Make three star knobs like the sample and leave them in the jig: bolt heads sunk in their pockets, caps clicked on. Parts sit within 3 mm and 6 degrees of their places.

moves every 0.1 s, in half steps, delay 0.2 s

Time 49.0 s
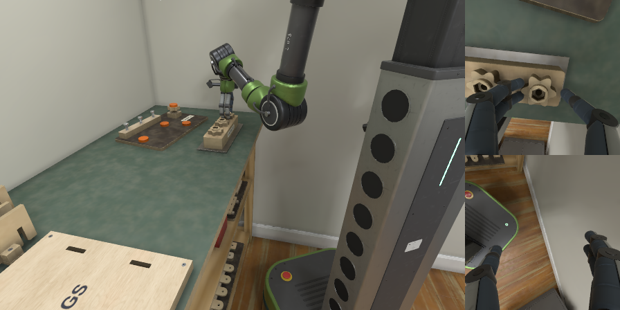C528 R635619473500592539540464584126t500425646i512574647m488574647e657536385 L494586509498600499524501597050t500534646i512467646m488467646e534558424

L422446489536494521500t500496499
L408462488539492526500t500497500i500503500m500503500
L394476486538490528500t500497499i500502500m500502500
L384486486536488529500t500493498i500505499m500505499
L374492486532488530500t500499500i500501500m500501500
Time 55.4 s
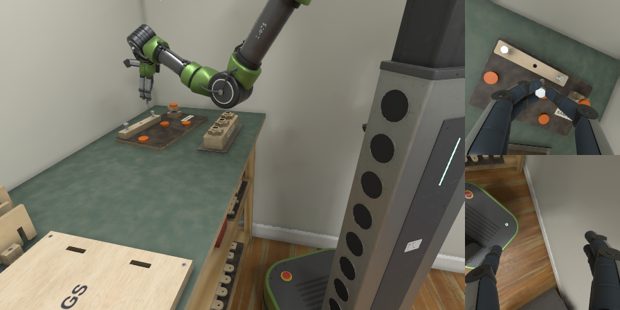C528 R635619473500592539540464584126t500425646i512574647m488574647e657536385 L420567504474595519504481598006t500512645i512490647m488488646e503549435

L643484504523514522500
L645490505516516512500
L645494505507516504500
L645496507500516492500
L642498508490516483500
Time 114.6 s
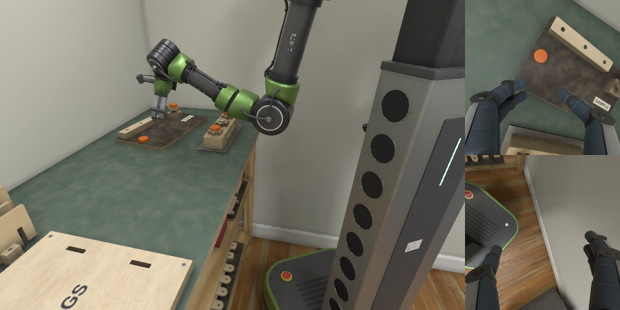C528 R635619473500592539540464584126t500425646i512574647m488574647e657536385 L432576471474595515494483598048t500533645i512468646m488468647e523557419

L441572506483490467500
L467570502488492474500
L485552501492496484500
hold
hold
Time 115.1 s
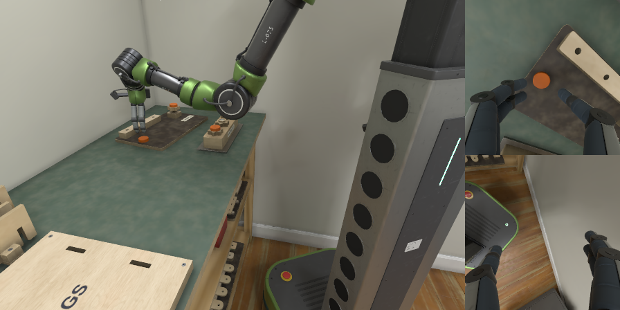C528 R635619473500592539540464584126t500425646i512574647m488574647e657536385 L415590473498600501483499599048t500533645i512468646m488468647e499548427

hold
hold
hold
L504510501t500498500i500501500m500502500
L506522501t500493499i500505499m500505499
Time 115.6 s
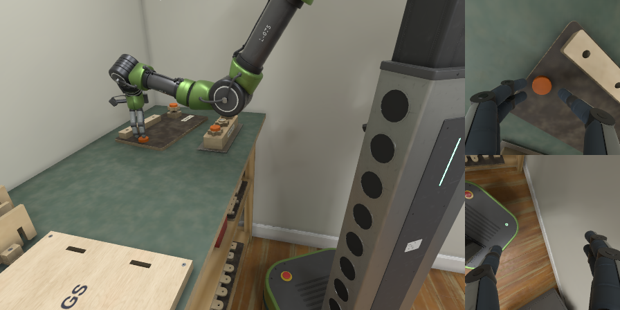C528 R635619473500592539540464584126t500425646i512574647m488574647e657536385 L415593473501600500482500598048t500533645i512468646m488468647e499548428

L506532501501500502500t500497500i500502500m500502500
L504534501t500492498i500506499m500506499
L504524499t500502501i500500501m500499501
Lm500499500
hold
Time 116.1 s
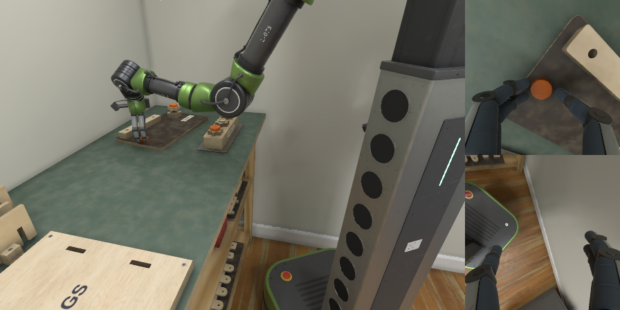C528 R635619473500592539540464584126t500425646i512574647m488574647e657536385 L415598473500600500483500598038t500527645i512472646m488472646e500549428

L502500499t500496500i500504500m500504500
Lt500492500i500508500m500508500
Lt500495498i500504499m500503499
Lt500490497i500508498m500507498
Lt500486495i500511497m500511497
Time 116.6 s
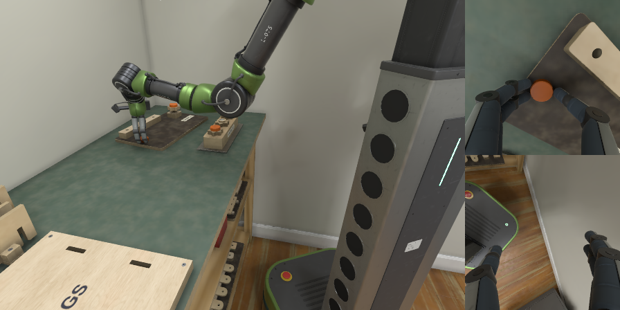C528 R635619473500592539540464584126t500425646i512574647m488574647e657536385 L416599473500600500482500598033t500525646i512475647m488475647e500549427

hold
hold
hold
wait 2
L502496500
hold
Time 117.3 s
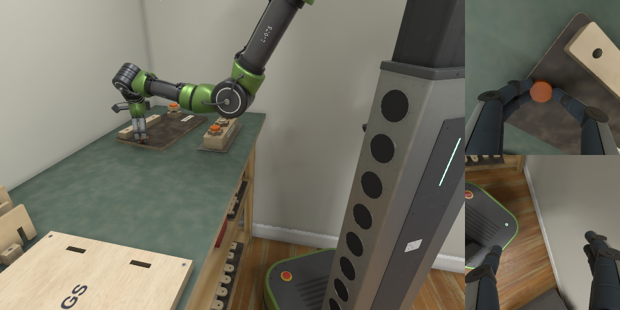C528 R635619473500592539540464584126t500425646i512574647m488574647e657536385 L416599473500600500482500598029t500523644i512477646m488476646e500549427

hold
L504472499501500504500
L508444500505502512500
L520418501511504521500
L536404503515508530500
L558406506518510537500
L580412511519512540500
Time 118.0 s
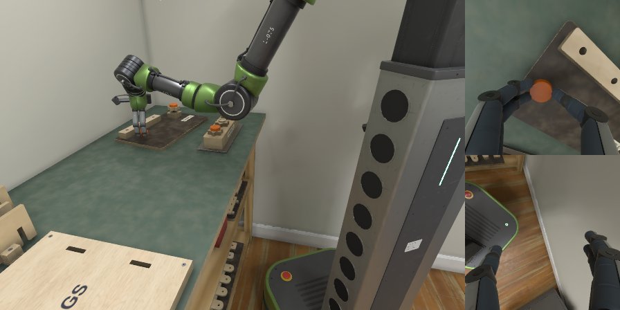C528 R635619473500592539540464584126t500425646i512574647m488574647e657536385 L417591473493600504484495599029t500523644i512477646m488476646e503550427

L601426516522514538500
L619440519521516534500
L631456522518516527500
L636470523514518518500
L638482526509518506500
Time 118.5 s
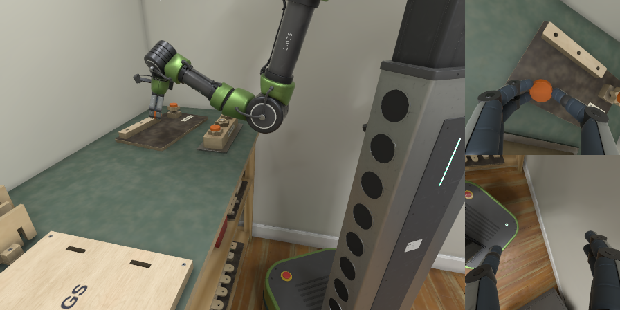C528 R635619473500592539540464584126t500425646i512574647m488574647e657536385 L433575476469593518496480598029t500523644i512477646m488476646e523557420

L637490527501520496500
L635494527493518486500
L633498528485518476500
L629498528479516470500
L623500528473516467500
